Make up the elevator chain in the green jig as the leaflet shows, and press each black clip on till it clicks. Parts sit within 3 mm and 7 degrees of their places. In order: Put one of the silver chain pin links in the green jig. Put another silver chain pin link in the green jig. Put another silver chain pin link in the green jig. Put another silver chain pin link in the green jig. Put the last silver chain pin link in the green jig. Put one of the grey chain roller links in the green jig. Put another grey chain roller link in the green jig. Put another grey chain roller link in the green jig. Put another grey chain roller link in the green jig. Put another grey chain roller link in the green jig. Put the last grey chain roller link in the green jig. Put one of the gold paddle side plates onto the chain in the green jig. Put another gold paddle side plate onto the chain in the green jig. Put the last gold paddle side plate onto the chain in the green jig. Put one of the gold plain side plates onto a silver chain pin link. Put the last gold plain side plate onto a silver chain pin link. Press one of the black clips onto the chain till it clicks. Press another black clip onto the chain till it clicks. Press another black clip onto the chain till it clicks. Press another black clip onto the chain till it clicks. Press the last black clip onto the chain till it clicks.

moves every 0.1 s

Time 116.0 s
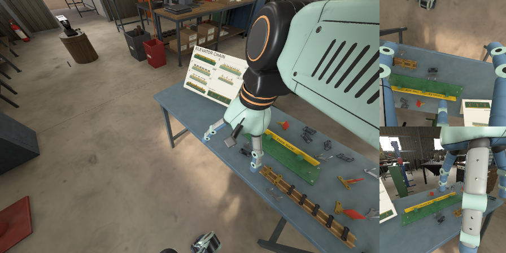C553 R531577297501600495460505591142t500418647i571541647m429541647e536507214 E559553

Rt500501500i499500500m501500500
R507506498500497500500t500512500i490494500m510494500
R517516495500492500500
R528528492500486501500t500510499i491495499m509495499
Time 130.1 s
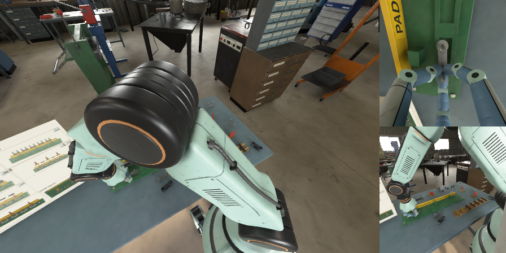C551 R425650298498598520499520402003t500491646i508505646m492505645e488527279 E472552

R500501500499508501500
R500500500499514502500
R500501500500514501500
R501501500500512500500
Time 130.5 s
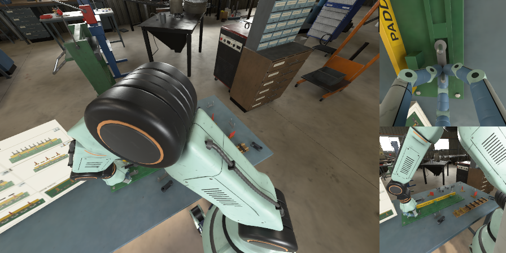C551 R425650299499598519482519403003t500491646i509504646m492505645e487528279 E472552

R501501500500508499500
R501501501500504498500t500506497i491496495m506496496
R500501500496502497500
R500500499491502496500
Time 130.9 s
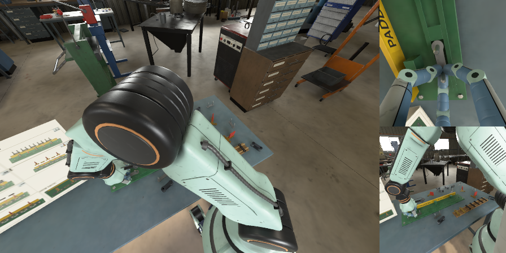C551 R426651299504599517475517405003t500491646i508504646m492505645e486529280 E472552

R499500501487501495500m507495496
R499501503486501495500
R499501503487502496500t500507497i490495495
R499501503489503496500t500505498i493497496m505496497
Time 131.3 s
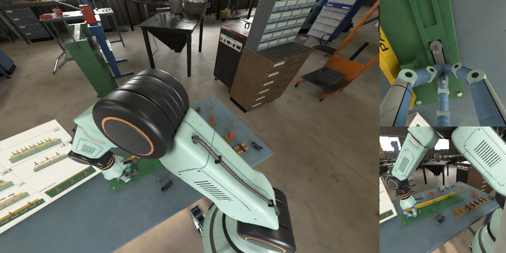C551 R425651299511599497473500404003t500491646i508504646m492505645e484533285 E472552

R499501502t500502499i498499499m502499499
R500501500498501499500t500499500i501501500m499500500
Rt500496500i503502500m497501500
R500500500m497501500
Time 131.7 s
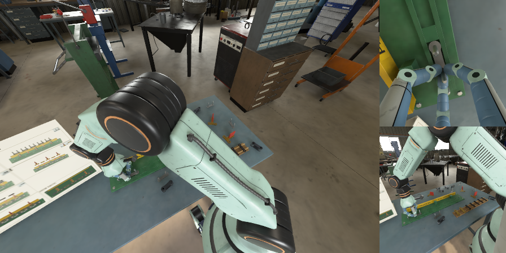C551 R425651299513599491471496405006t500489646i510505646m490506646e482535287 E472552

hold
Rt500498500i502501500
Ri502501500
Rt500498501m499501501
Rm498501501
hold
R500498500
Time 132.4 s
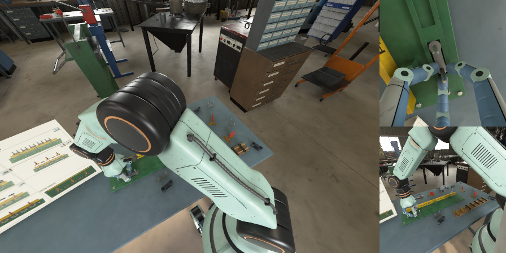C551 R425651299513599491471496405014t500485647i513507646m487507646e482535287 E472552

R500491500
R500482500t500497500i503502501m497502501
R501473500500502500500m497502500
R502468500501505500500i502502500
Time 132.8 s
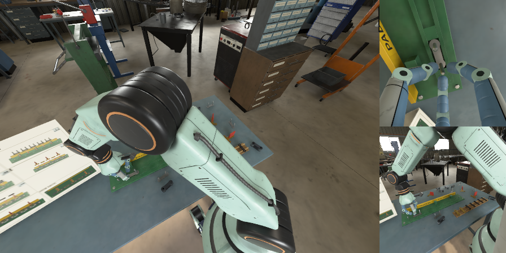C551 R425644299513599491469496405019t500483647i515508647m485509647e486531286 E472552

R509474500502515499500i501501500
R518484501504526499500
R523492501505533499500
R525497501505536499500
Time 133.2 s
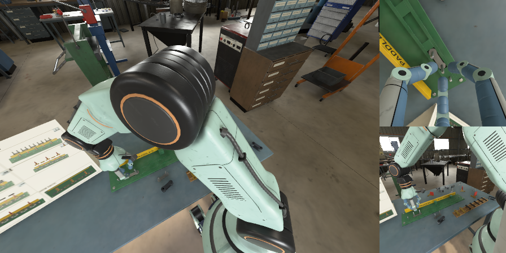C551 R431636299511599493444500417021t500482647i516509647m484509646e494524284 E472552

R525500501505538499500
R523500501504538499500
R521501501504537499500
R521502501504537499500
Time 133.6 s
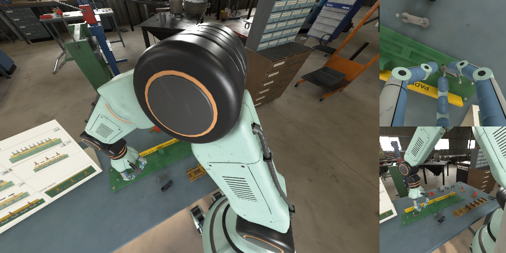C551 R441636300508599494408505461021t500482647i516509647m484509646e502518283 E472552

R522502501504538499500
R521502501504538500500
R521502501503538500500
R521502501503538500500
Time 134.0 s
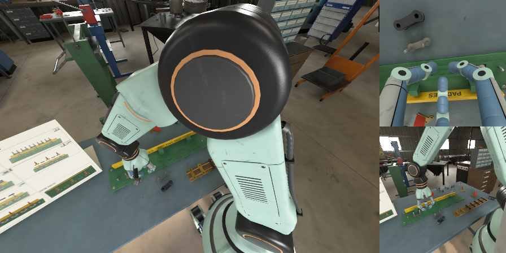C551 R452637300506600496403506525021t500482647i516509647m484509646e508515282 E472552

R522503501503538500500
R522503501503539501500
R522504500502538501500
R523505500502537501500
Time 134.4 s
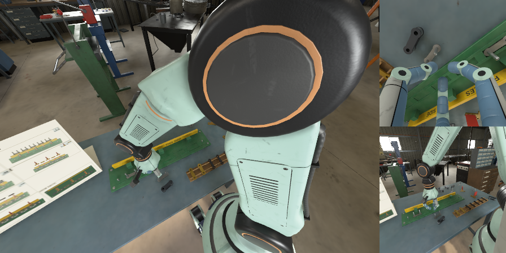C551 R461638301503600498433503574021t500482647i516509647m484509646e515512281 E472552

R524507501502536501500
R522509501501534501500
R516510501501525501500
R509509501501517501500
